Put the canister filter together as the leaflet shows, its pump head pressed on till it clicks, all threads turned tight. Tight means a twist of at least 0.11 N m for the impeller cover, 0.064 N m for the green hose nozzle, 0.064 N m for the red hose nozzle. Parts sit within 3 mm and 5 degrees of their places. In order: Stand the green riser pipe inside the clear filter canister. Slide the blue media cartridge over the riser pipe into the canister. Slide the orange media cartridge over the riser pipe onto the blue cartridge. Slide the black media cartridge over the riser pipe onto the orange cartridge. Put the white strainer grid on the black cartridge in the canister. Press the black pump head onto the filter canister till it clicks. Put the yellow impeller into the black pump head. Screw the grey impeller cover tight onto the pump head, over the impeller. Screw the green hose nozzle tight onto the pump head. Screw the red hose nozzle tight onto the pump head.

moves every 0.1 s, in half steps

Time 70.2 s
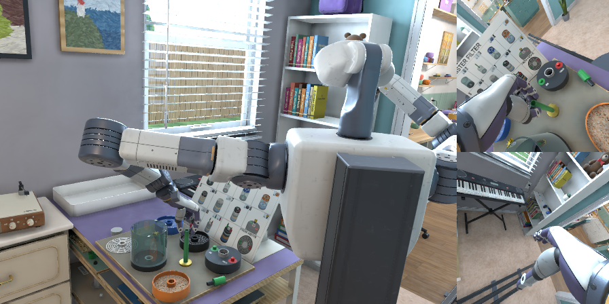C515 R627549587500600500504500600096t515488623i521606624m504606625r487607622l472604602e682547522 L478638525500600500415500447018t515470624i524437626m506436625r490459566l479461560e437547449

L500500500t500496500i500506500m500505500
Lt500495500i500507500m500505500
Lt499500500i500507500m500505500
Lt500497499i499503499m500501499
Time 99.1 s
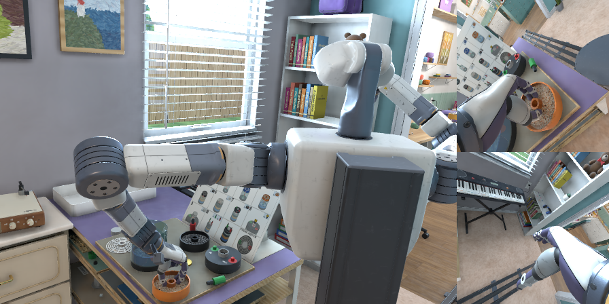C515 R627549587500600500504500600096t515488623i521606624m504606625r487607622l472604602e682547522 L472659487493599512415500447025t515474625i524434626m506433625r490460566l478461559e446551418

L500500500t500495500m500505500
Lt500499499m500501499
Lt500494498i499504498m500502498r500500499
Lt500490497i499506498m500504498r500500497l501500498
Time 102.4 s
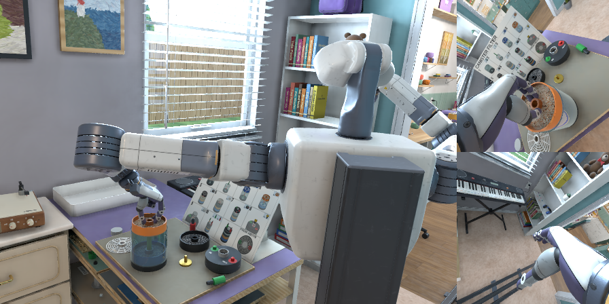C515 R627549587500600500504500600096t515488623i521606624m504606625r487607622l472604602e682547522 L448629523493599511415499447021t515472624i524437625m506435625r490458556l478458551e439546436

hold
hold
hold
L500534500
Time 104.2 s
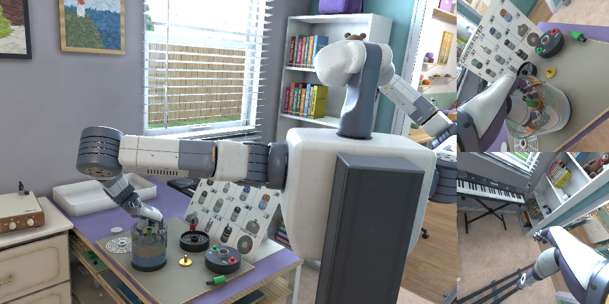C515 R627549587500600500504500600096t515488623i521606624m504606625r487607622l472604602e682547522 L448645523492599511415499447027t515476624i524434625m506433625r490458556l478458551e437550443

L500448500t500499500i499500500m500499500
L504416502t500504500i500492500m500492500r500501502l500501501
L511398510500498500500t500505500r500501504l501502505
L537412534500492500500t500505500m500495500l500501503
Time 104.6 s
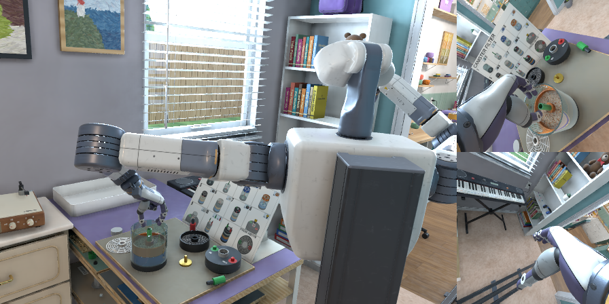C515 R627549587500600500504500600096t515488623i521606624m504606625r487607622l472604602e682547522 L449628525492599511416499446038t515480624i524427625m506426625r490459559l478460554e439546437

L564444559500488500500r500501506l501501505
L583490578500486500500l501501504
L587526585502484499500r500501505
L584558580502484499500r500500502l500500502
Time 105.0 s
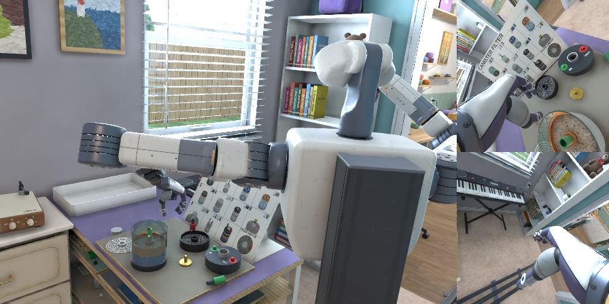C515 R627549587500600500504500600096t515488623i521606624m504606625r487607622l472604602e682547522 L466628540491599510422499438041t515481624i524425625m506426625r490460565l479461559e437547446

L576576571502484499500r500500502l500500501
L570586565502486499500
L565586561502486499500
L555572551500488500500
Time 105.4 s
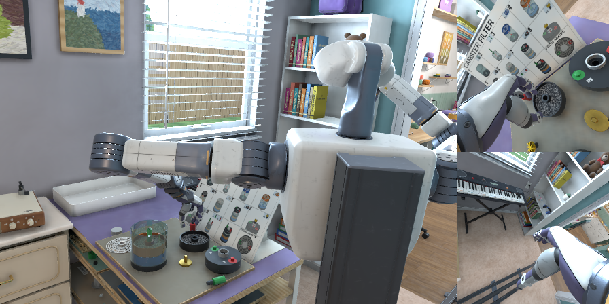C515 R627549587500600500504500600096t515488623i521606624m504606625r487607622l472604602e682547522 L479644553490599510428500430041t515481624i524425625m506426625r490460566l478461559e436558464

L542556538500492500500
L522530521
hold
hold
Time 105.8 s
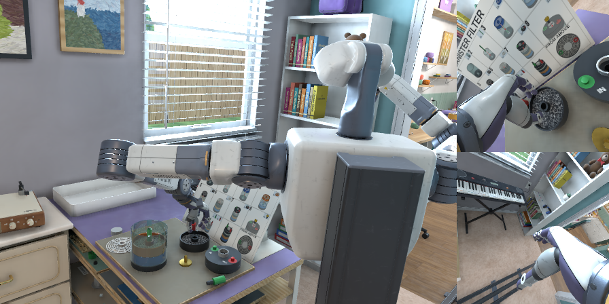C515 R627549587500600500504500600096t515488623i521606624m504606625r487607622l472604602e682547522 L484650556490599509430500429041t515481624i524425625m506426625r490460566l478461559e438563472

hold
L498500501500498500500
hold
L500500500
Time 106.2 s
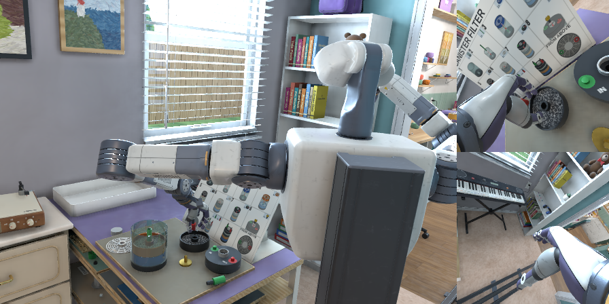C515 R627549587500600500504500600096t515488623i521606624m504606625r487607622l472604602e682547522 L484650557490599509431500428041t515481624i524425625m506426625r490460566l478461559e438563472

hold
L499512498
L499534498
L499548498t500495500i500505500m500504500
L500548500
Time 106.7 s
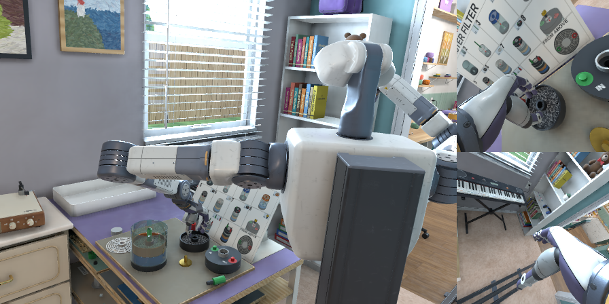C515 R627549587500600500504500600096t515488623i521606624m504606625r487607622l472604602e682547522 L483655556490599509431500428039t515480624i524426625m506426625r490460566l478461559e438565473

L500534500i500505500m500504500
L500516500t500496500i500505500m500504500
Li500505500m500504500
Lt500496500i500505500m500504500
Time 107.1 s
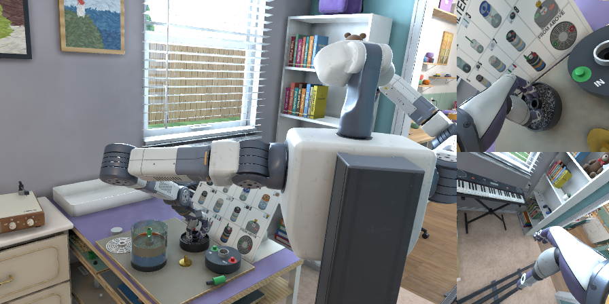C515 R627549587500600500504500600096t515488623i521606624m504606625r487607622l472604602e682547522 L483659556490599509431500428027t515475624i524433625m506432625r490460566l478461559e439567475

Lt500496500i500505500m500504500
Lt500496500i500505500m500504500
Lt500499500i499501500m501500500
Lt500494498i499502499m500501499r500500499l501500499
Lt501489497i499504498m500503498r500500497l501500497
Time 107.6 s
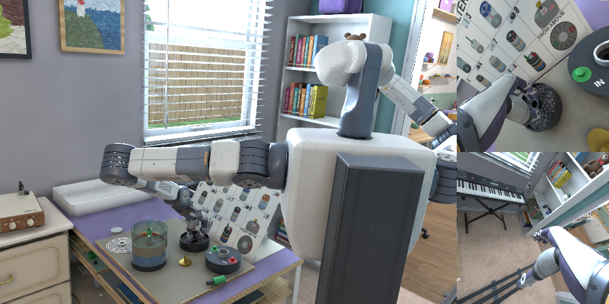C515 R627549587500600500504500600096t515488623i521606624m504606625r487607622l472604602e682547522 L483659556490599509431500428023t515473625i524436626m506434625r490460566l479461559e439567475

L500496500t501489497i499505498m500504498
L499468498t501489497i499507498m500505498r500500497
L495436496m500505499r500500497l501500498
L486404488l501500498
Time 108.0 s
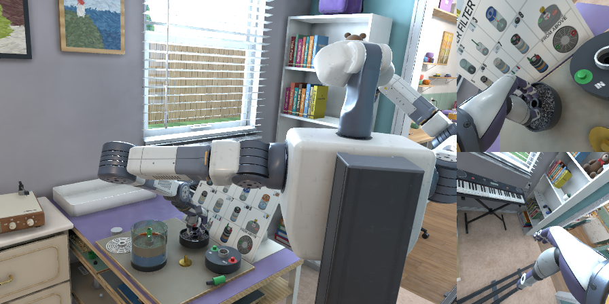C515 R627549587500600500504500600096t515488623i521606624m504606625r487607622l472604602e682547522 L483656556490599509431500428021t515472624i524436625m506434625r490460563l479461556e438565472

L478386479r500500497l500500498
L471378471r500499497l500500498
L466382467
L459390459r500499497l500499498
